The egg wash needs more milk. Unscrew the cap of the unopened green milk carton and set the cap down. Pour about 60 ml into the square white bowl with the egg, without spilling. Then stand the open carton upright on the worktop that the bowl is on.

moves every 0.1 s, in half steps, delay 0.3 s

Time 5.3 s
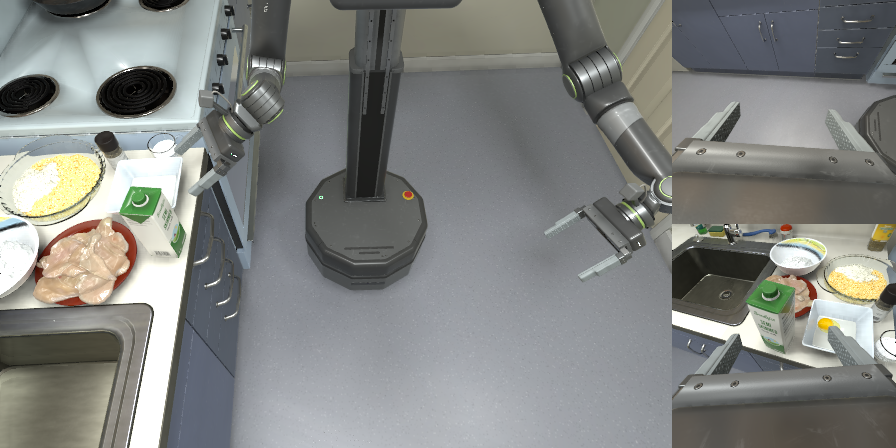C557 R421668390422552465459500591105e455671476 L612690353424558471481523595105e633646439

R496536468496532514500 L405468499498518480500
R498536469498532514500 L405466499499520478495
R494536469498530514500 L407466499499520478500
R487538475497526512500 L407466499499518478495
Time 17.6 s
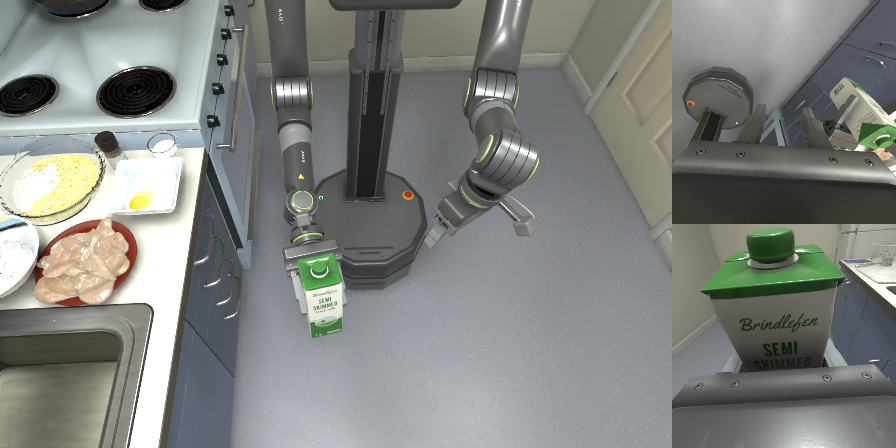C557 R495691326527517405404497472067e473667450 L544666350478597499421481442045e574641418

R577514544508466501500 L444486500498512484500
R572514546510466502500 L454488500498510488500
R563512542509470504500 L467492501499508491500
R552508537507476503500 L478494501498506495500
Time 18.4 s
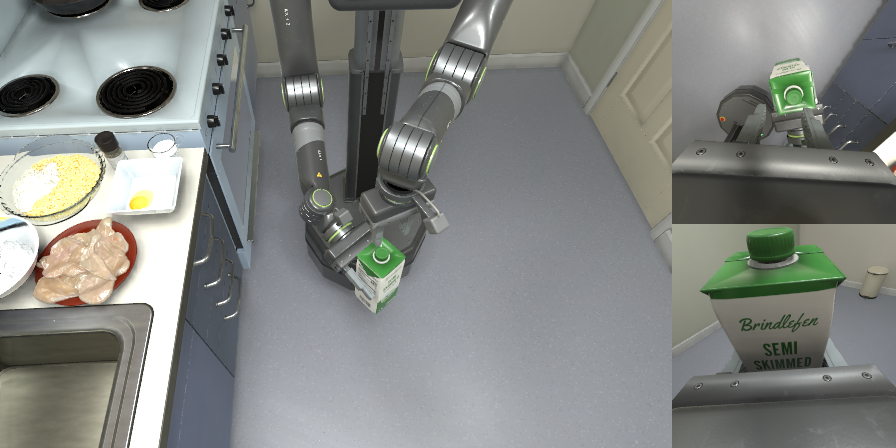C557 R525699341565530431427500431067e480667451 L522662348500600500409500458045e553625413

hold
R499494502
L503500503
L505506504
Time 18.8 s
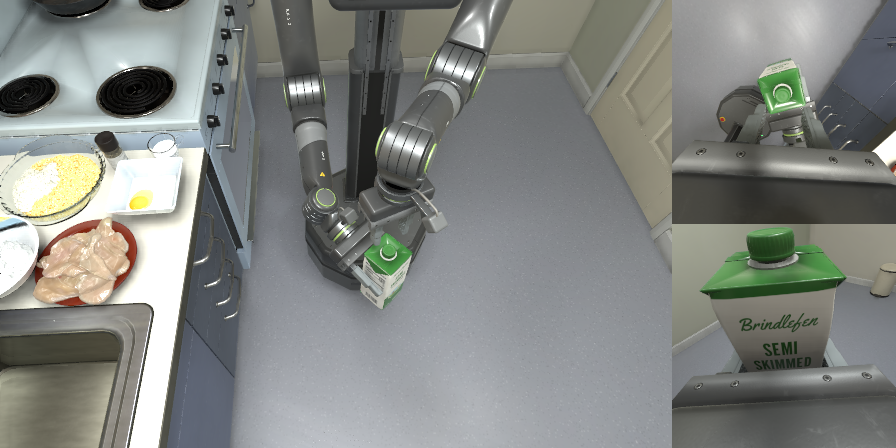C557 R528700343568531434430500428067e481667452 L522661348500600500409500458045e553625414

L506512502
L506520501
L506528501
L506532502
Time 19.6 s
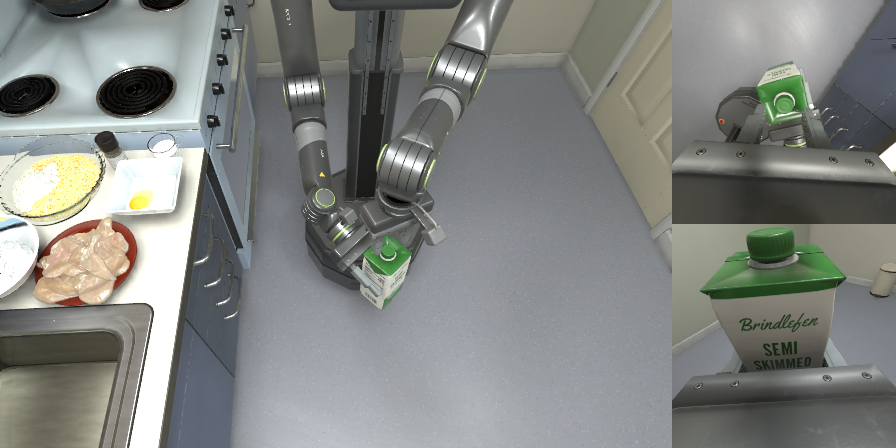C557 R527700343568531434430500428067e480667452 L523669348500600500409500458045e554626414

L502510505
L502504505
hold
hold
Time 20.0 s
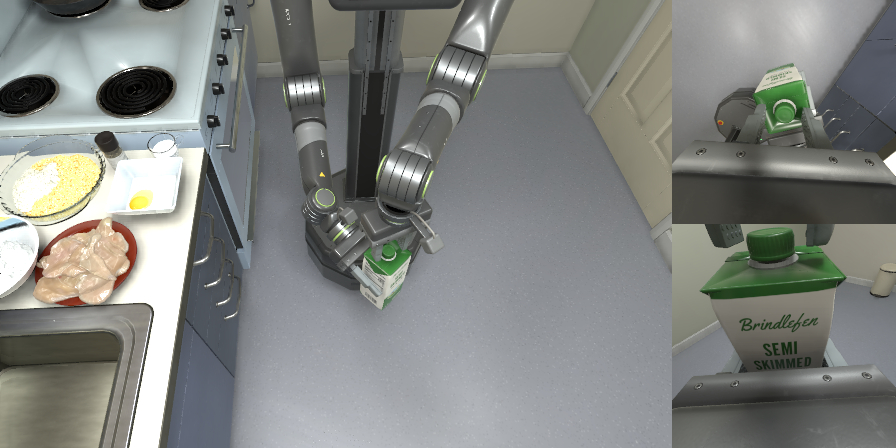C557 R527700343568531434430500428067e480667452 L523674347500600500409500458045e554627414

L502496505500500500492
hold
hold
hold
hold
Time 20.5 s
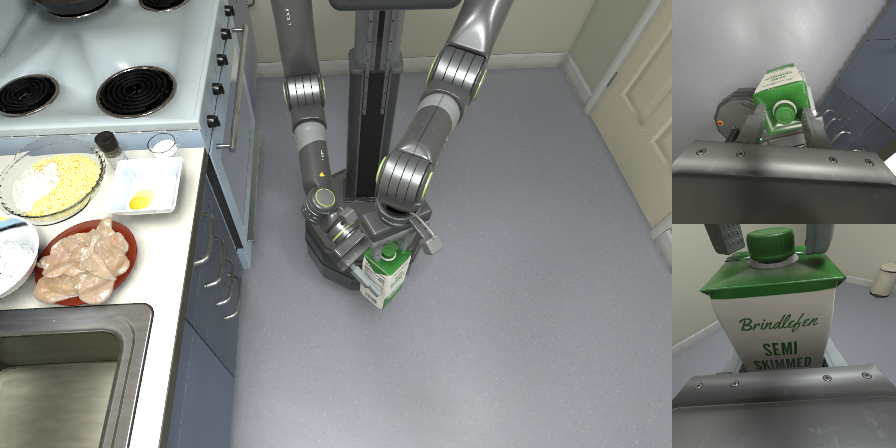C557 R527700343568531434430500428067e481667452 L523675347500600500409500458045e554627414

L503498503500500500492
hold
L503498503500500500492
hold
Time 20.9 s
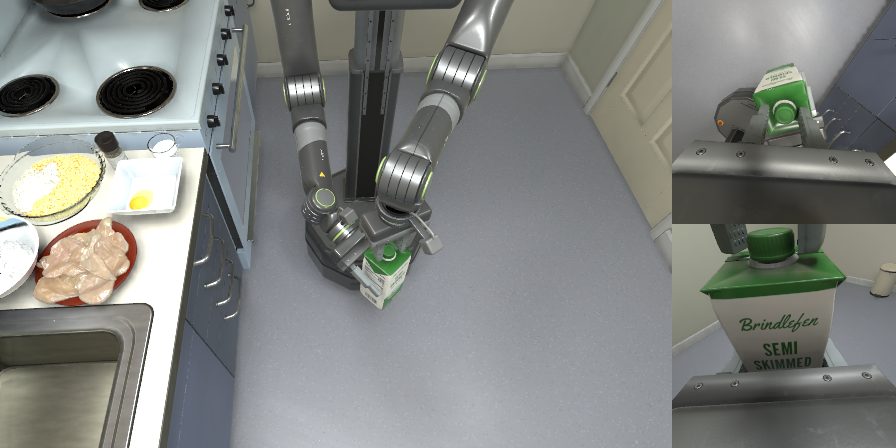C557 R527700343568531434430500428067e481667452 L523675347500600500409500458030e554627414

hold
hold
L502496505499500502492
hold
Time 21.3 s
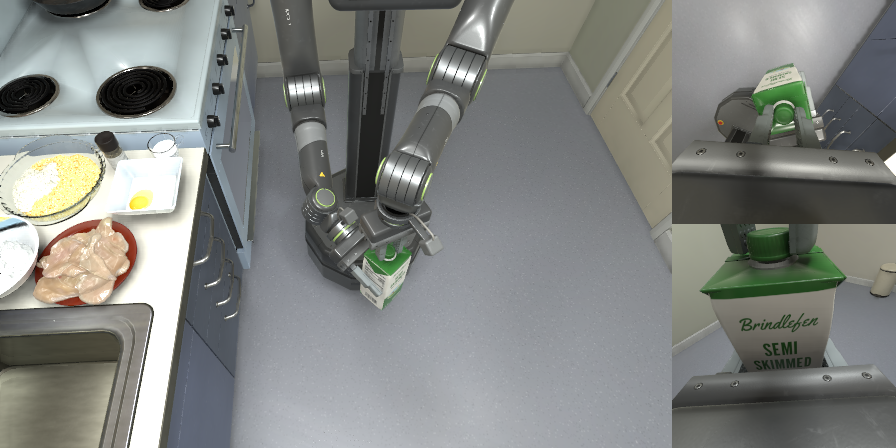C557 R527700343568531434430500428067e481667452 L523675347500600500409500458026e554626414

R501496503499500497500
L502498505
L502498505500500500500
hold
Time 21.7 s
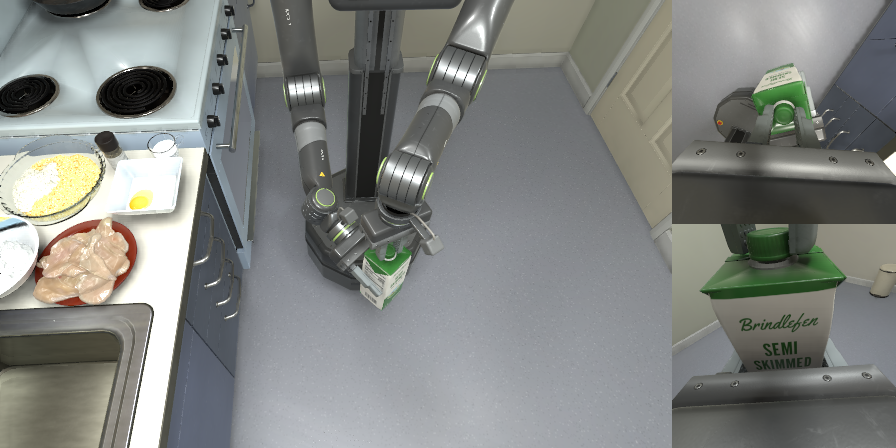C557 R527700343568531434430500428067e481667452 L523675347500600500409500458026e554627414

L502496505500496500500
L504496506500482500500
L504496506499462502500
L503496503499438502500
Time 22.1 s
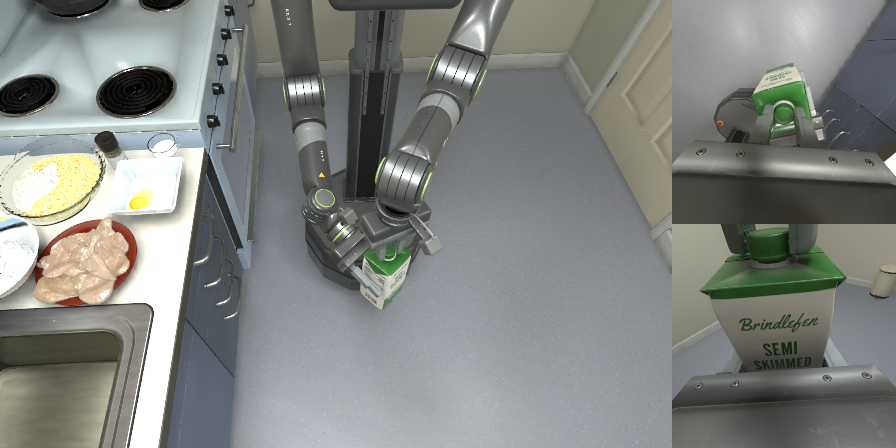C557 R527700343568531434430500428067e480667451 L523675347500600500409500458026e554627414

L503496503502420501500
L502496505500408500500
L504496506500402500500
L504496506499400502500
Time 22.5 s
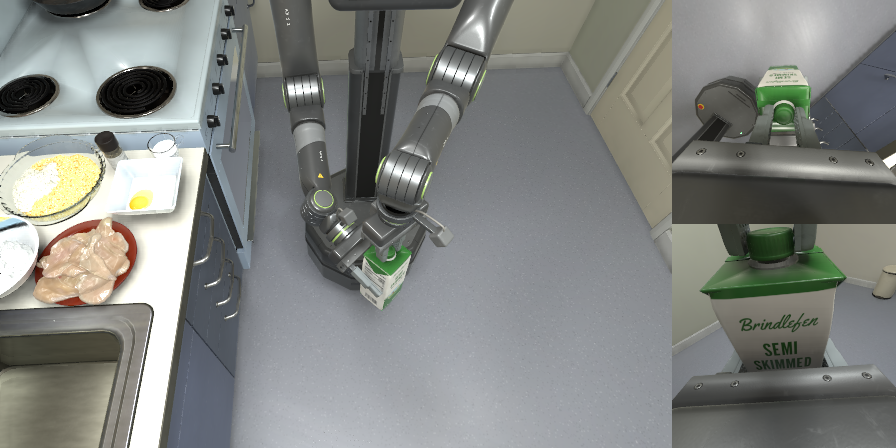C557 R527700343569531435431500427067e480667451 L523675347500600500428500430026e554627415

L503496503499400502500
L503496503500402500500
L503496503500402500500
L502496505499402502500
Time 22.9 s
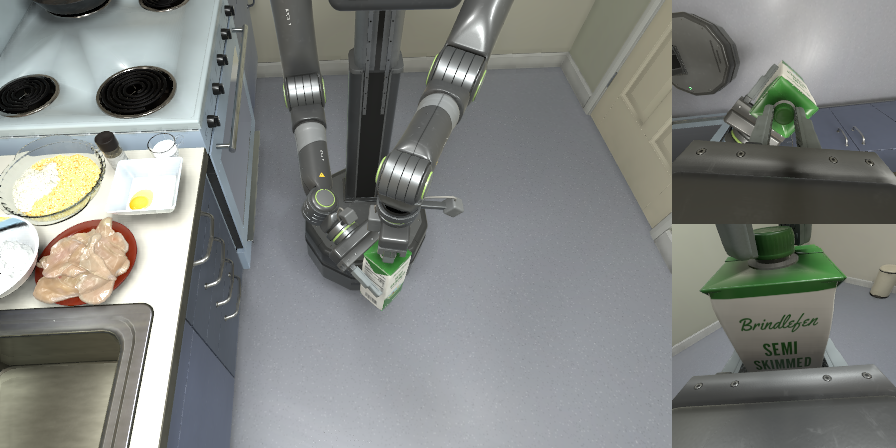C557 R527700343568531434430500428067e480667451 L523675347500600500495500400026e554627414

L502496505499402502500
L502496505499402502500
L503496503500402500500
L503496503500402500500
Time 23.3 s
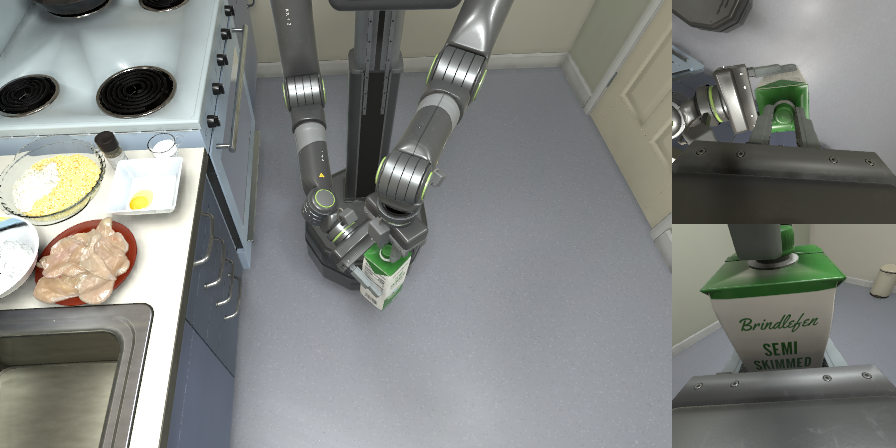C557 R527700343568531434430500428067e480667451 L523675347500600500564500423026e554627414

L503496503497402501500
L503496503497402501500
L503496503500402500500
L503496503500402500500
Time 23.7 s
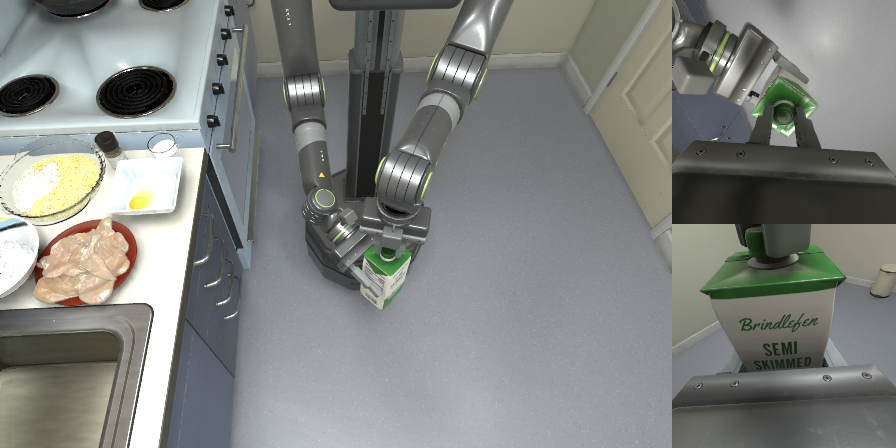C557 R527700343568531434430500428067e480667451 L523674347500600500599500487026e554626414

L505496504497400501500
L505496504497400501500
L505496504500402500500
L503496503500402500500
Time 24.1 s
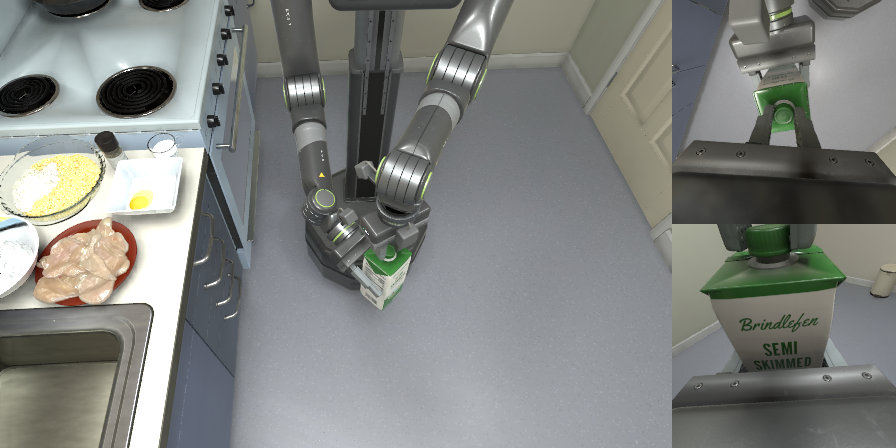C557 R527700343568531434430500428067e480667451 L523674347500600500581500558026e554626414

L503496503500402500500
L505496504500402500500
L505496504498404499500
L505496504500408500500
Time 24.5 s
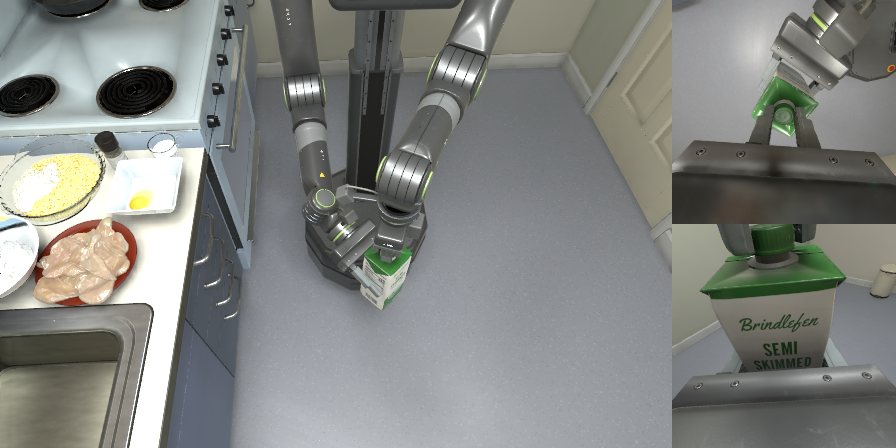C557 R528700343568531434430500428067e481667451 L523674347500600500520500598026e554627414

L505496504500418500500
L505496504500436500500
L504498506500456500518
L504498506500478500500
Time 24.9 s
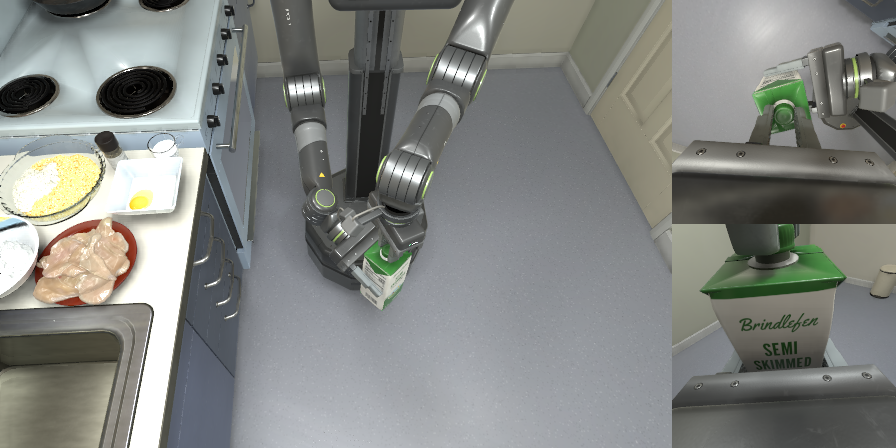C557 R528700343568531434430500428067e481667451 L523674347500600500451500587026e554627414

hold
hold
hold
R500494504500500500500
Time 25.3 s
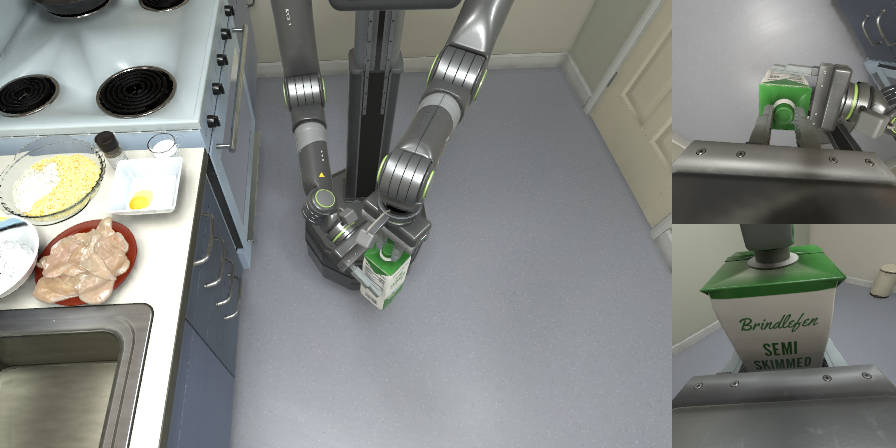C557 R527700343568531434430500428067e481667451 L523674347499600500429499570026e554627414

hold
R503494503
hold
hold
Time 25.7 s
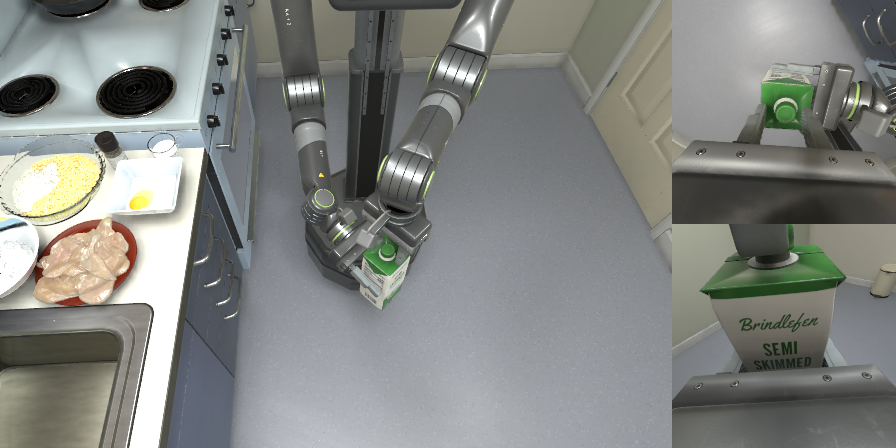C557 R527700343568531434430500428067e480667451 L523674347499600500429500571044e554627414

hold
hold
hold
L502496505
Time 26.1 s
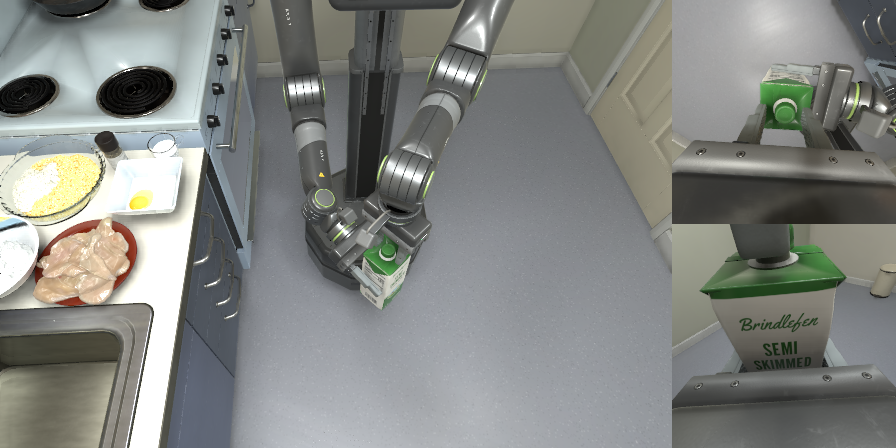C557 R527700343568531434430500428067e480667452 L523674347499600500429500571044e554627414

hold
hold
L504496506
L502488505
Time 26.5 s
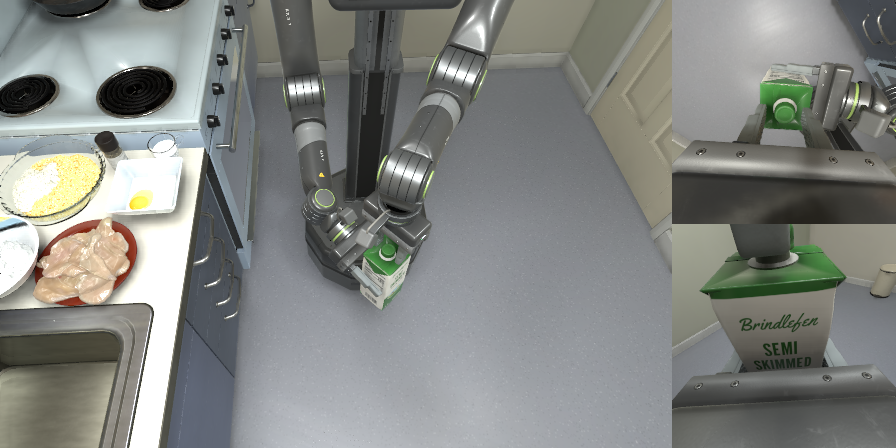C557 R527700343568531434430500428067e480667452 L523674347499600500429500571044e554627414

L502478505
L505468504498500499500
R499494502 L509464504496502500500
R491492496498504499500 L520468504492504503500
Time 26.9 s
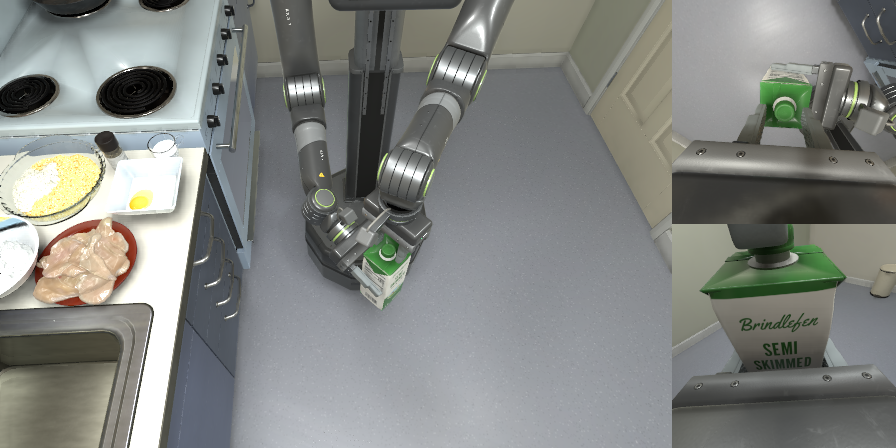C557 R527700343568531434430500428067e480667452 L523672347499600500429500571044e554627414

R478488491494510498500 L534478506489508506500
R466482483492516499500 L550492504483512510500
R451478477490522498500 L561504504476514511500
R437474473489528495500 L568510505473514512500
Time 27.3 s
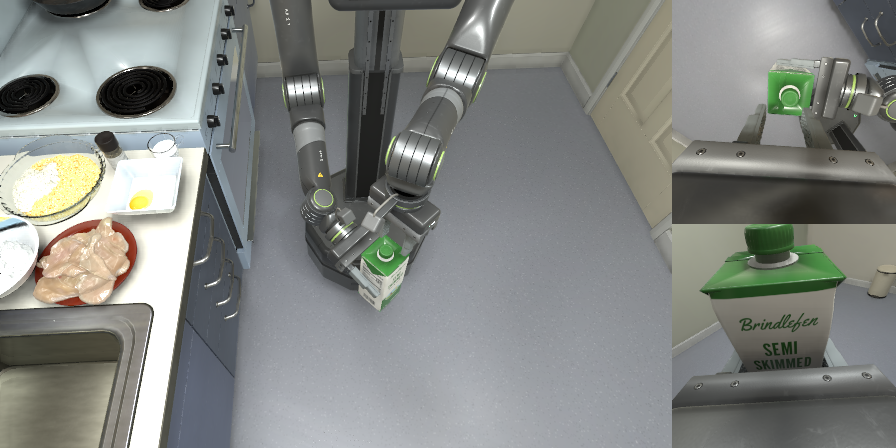C557 R526699342567530432429500430067e480667451 L526666348498600496431502572044e555629415

R423472472488532497500 L568510505473516512500
R416468473488534497500 L568510505473516512500
R413470476488536497500 L566510504473516512500
R408470480488536497500 L564510503476514511500
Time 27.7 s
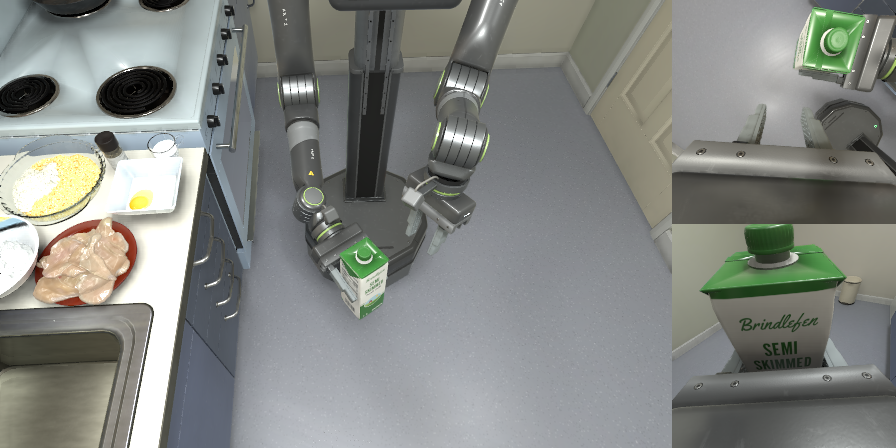C557 R513695336554523419417497444067e477668453 L539667348487597478439509578044e562642423

R407472484489536495500 L557508505478514510500
R404472490491538496500 L544506504482510507500
R404472496493538497500 L529504504487506505500
R401474503493538497500 L516500504494504504500
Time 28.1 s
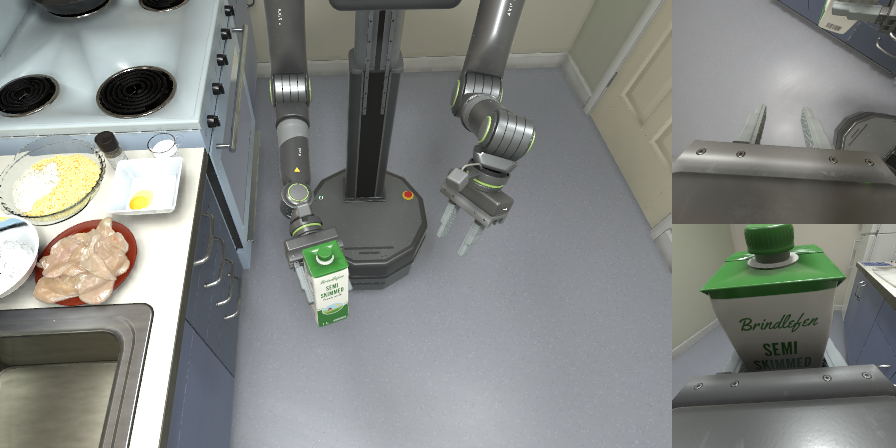C557 R493689331530514406405495469067e472668455 L553669348475589462447520582044e574654432

R401476508494536498500
R400478514495536496500
R401480519497538497500
R403480524497538497500 L501498503
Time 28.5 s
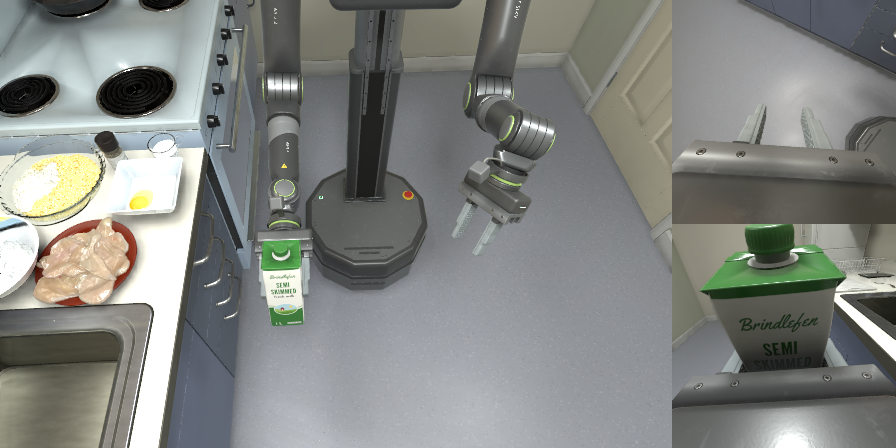C557 R472685330503508400400497497067e467669457 L559670348470585457450525583044e582658437

R403482528499538497500
R404486535500538496500
R409490540500538496500
R411492545502536496500
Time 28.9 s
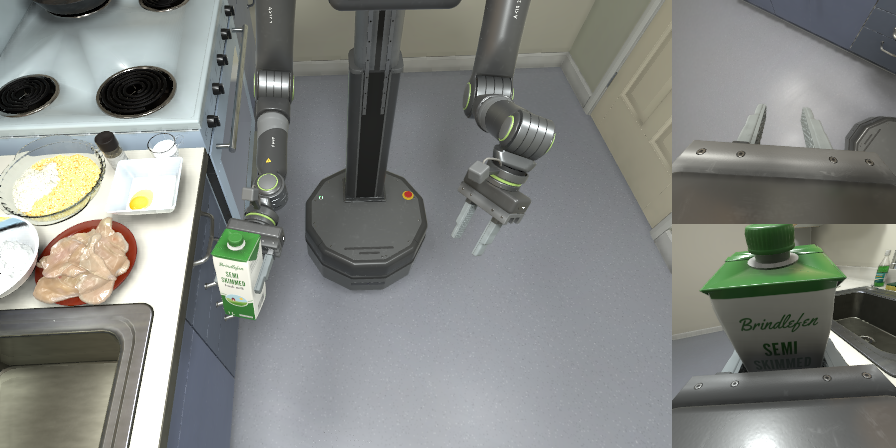C557 R450682333475507403403500525067e462669460 L558670348470585457450524583044e582658436

R413494550504536495500
R418496554505536493500
R422498556505536493500
R428502561507536494500
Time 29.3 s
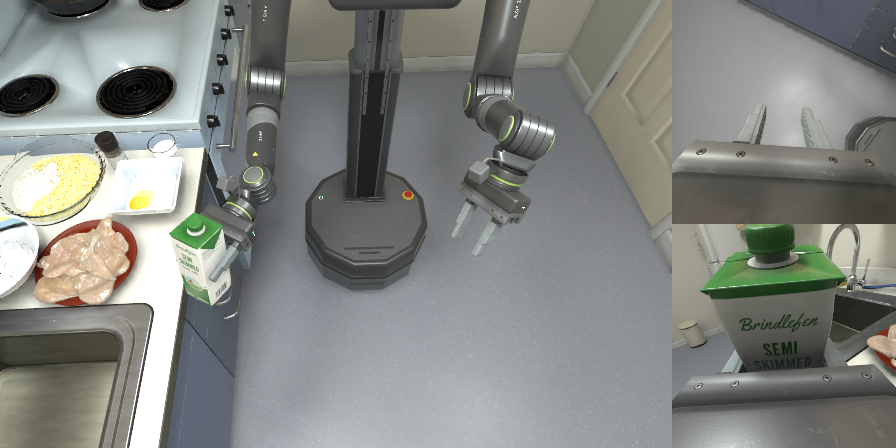C557 R429681342450510414414503551067e456669462 L558670348470585457450524583044e582658436

R433504565509536493500
R438504569510534491500
R443506567510532491500
R452514562509530493500
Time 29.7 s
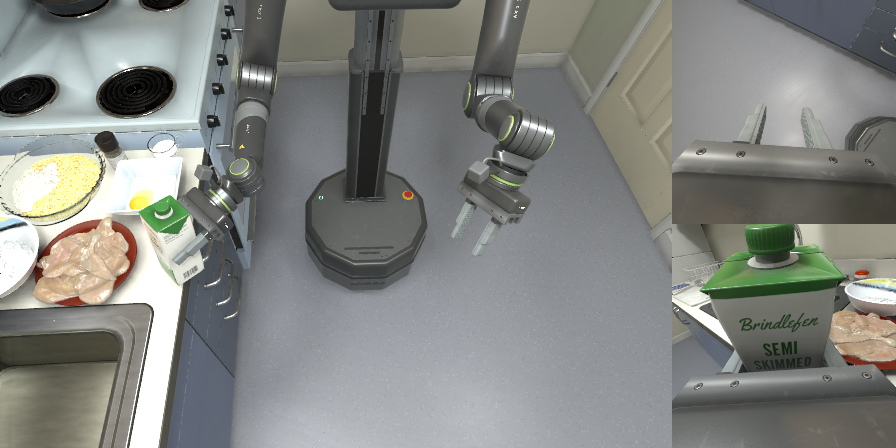C557 R412683355429518432431504573067e451668465 L558670348470585457450524583044e582658436

R459518554509524495500
R471524542506516496500
R480526531503512497500
R490526519503506499500
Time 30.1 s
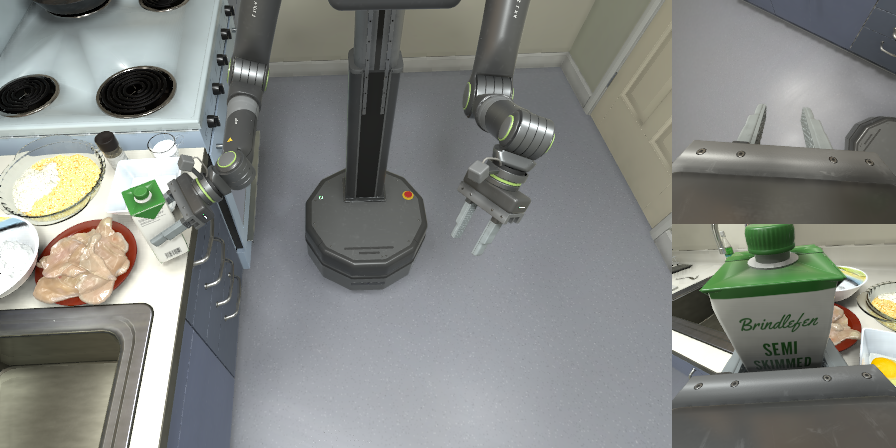C557 R400686368417528452450502587067e446667468 L558670348470585457450525583044e582658436

R496522509
R500516504
R501508503500500500523
hold
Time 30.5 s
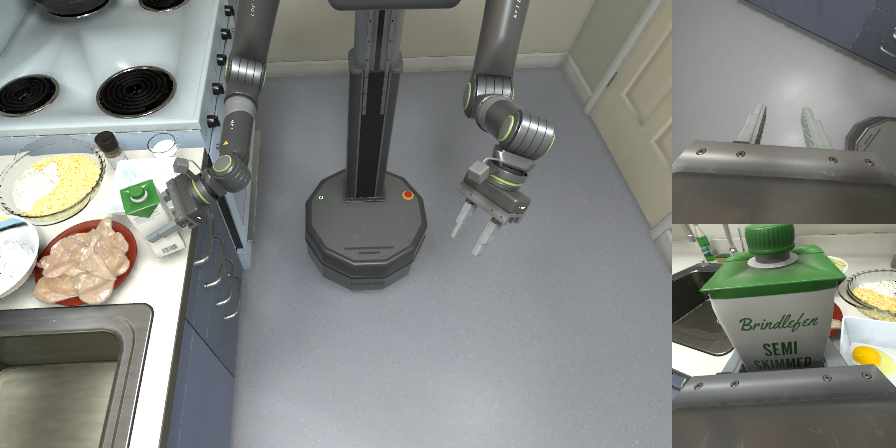C557 R395693374414531459457500590067e444667469 L558670348470585457450524583044e583658436

R503496503
hold
hold
hold
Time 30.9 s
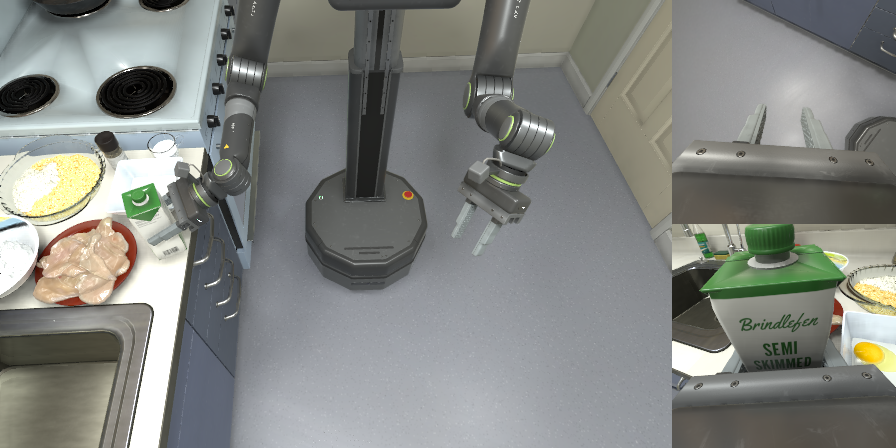C557 R395695374414531459456500590072e444667469 L558670348470585457450525583044e583658436

hold
hold
hold
hold
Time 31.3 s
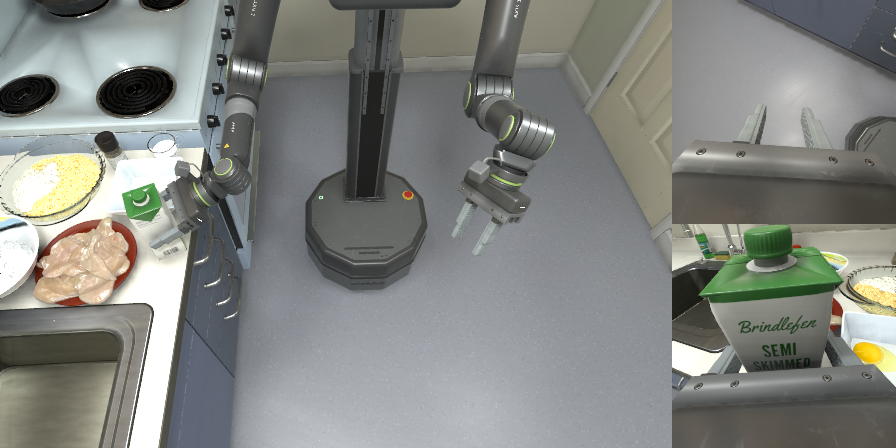C557 R395695374415531459456500590090e444667469 L558670348470585457450525583044e582658436

hold
L502500501
hold
hold
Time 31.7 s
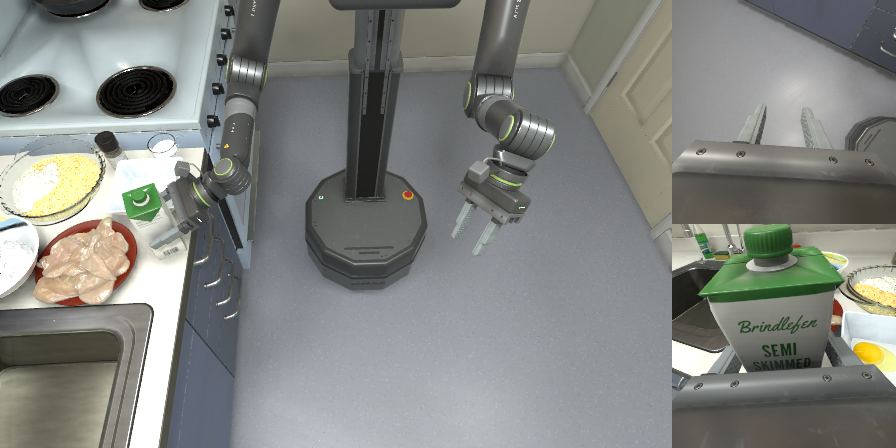C557 R395695374415531459456500590090e444667469 L558670348470585457450524583044e582658436

L504498502
hold
hold
R508486506
R518474510
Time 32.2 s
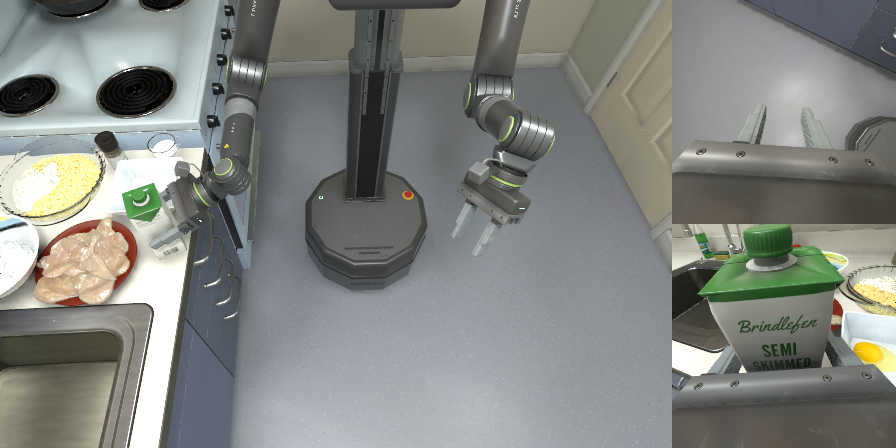C557 R395695374415531459456500590090e444667469 L559670348470585457450524583044e583658436

R525458513502500496500
R529444514504500491500
R527432514508500482500
R523426512513500475500
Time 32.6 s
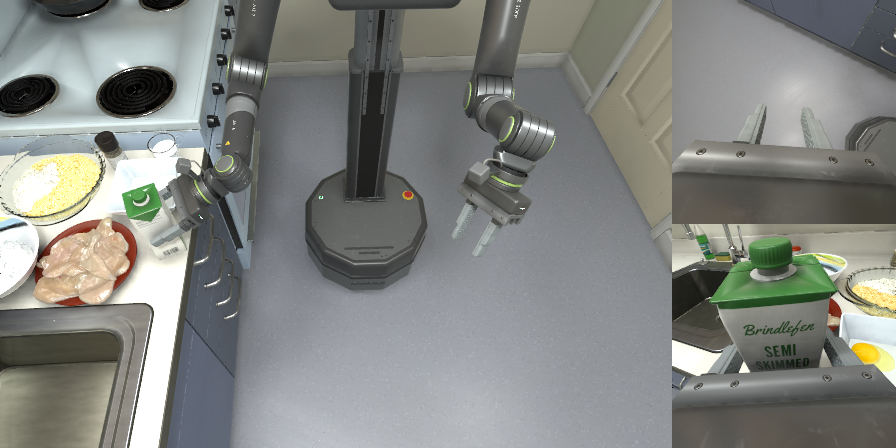C557 R397693375415531459456500590090e445667471 L559670348470585457450524583044e583658436

R518422510514500471500
R514422508515500470500
R509428504515500470500
R506436501514502473500
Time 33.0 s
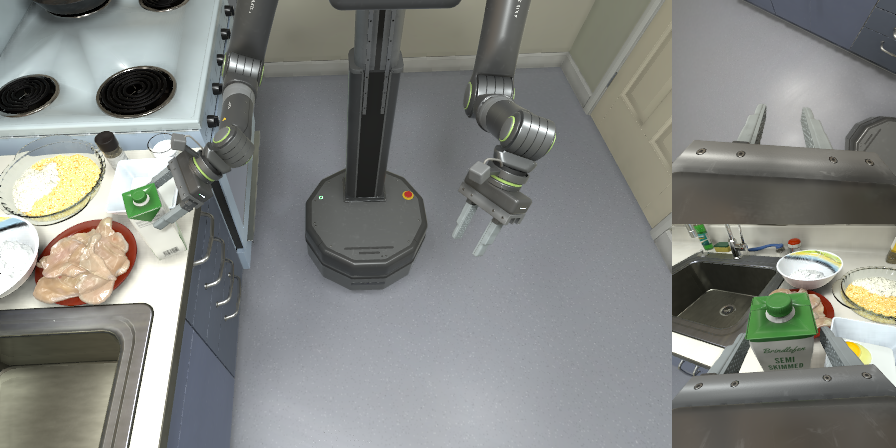C557 R402679377420545461456500590090e441666471 L559670348470585457450524583044e583658436

R503450499511502479500
R498466499506500485500
R499482502503500493500
hold
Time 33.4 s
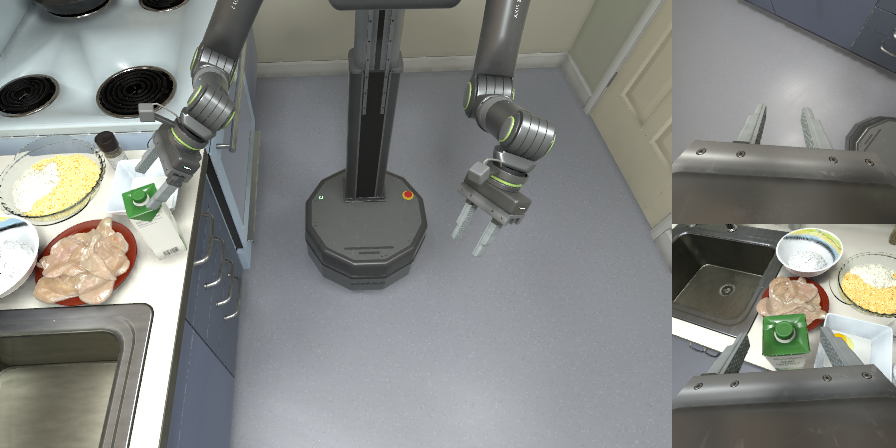C557 R405664378432565467456500590090e426657462 L558670348470585457450525583044e583658436

R501496503
hold
hold
hold
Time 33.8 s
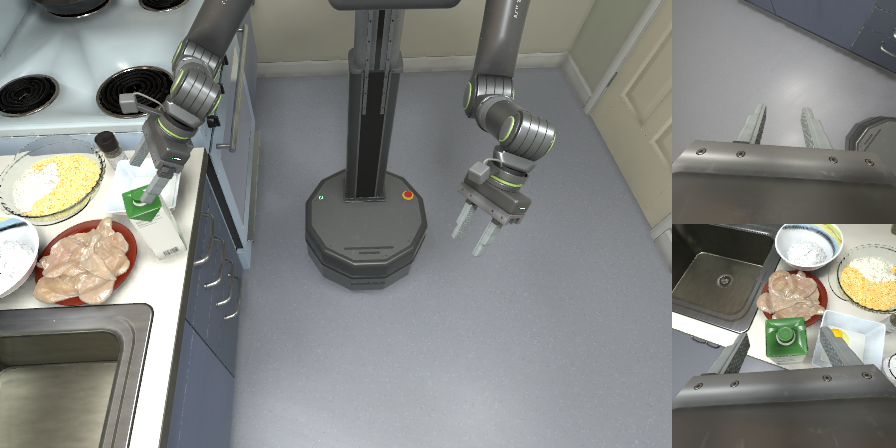C557 R404660378437571469456500590090e420652458 L559670348470585457450525583044e583658436

hold
R501498503
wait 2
R497506501500500500497
R494514499
R492520499
R490522498500500500497
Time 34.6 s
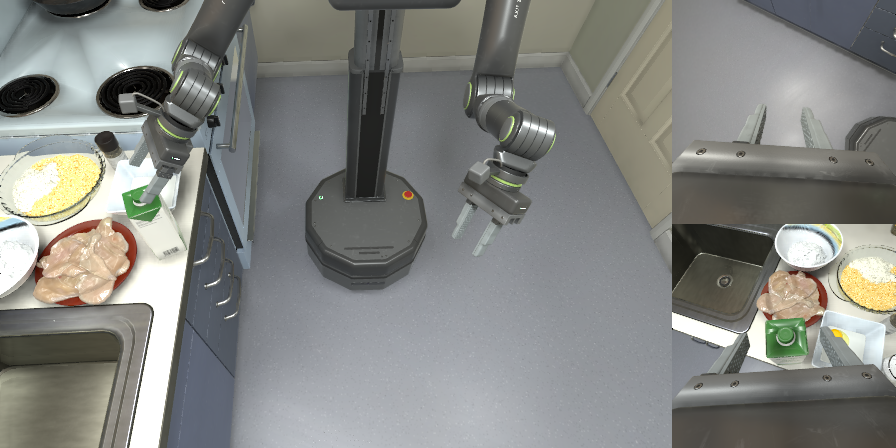C557 R404660378436571469456500590090e420652458 L559670348470585457450525583044e583658436

R488522497
R487520495499500502497
R491514496
R494506499498500499497
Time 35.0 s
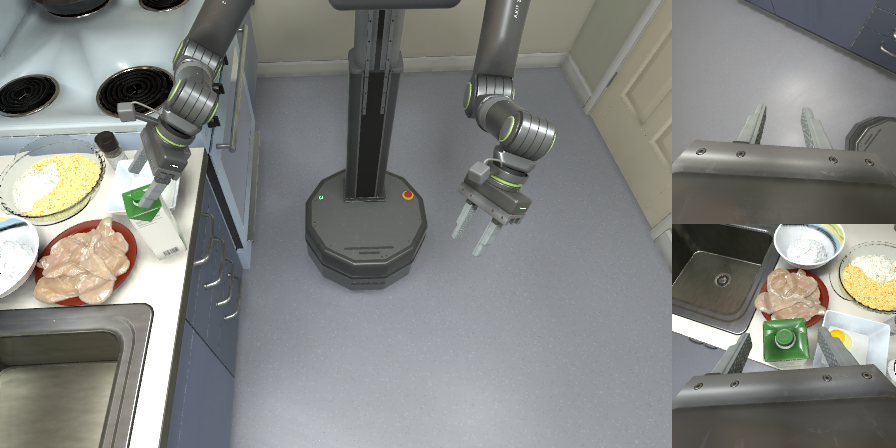C557 R402664377437571470456500590084e420652460 L559670348470585457450525583044e583658436

hold
R501498503500500500497
hold
R502498501500500500497
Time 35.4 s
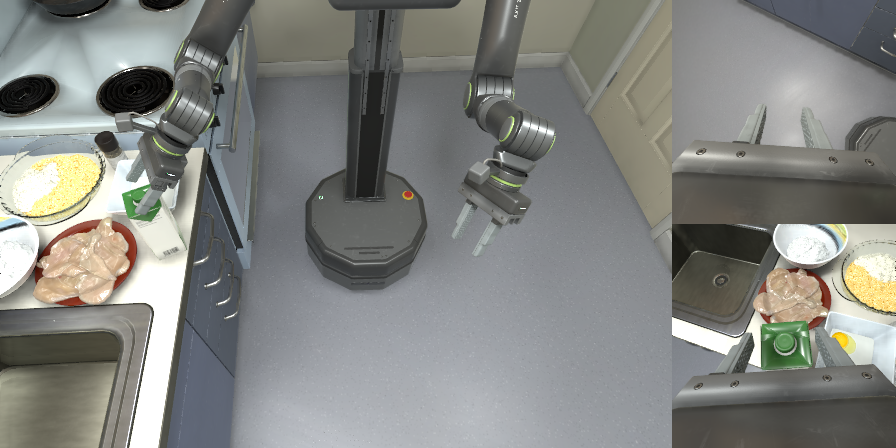C557 R399668375436571469457500590078e420653461 L559670348470585457450524583044e583658436

hold
R501496503500500500497
hold
R503496503500500500497
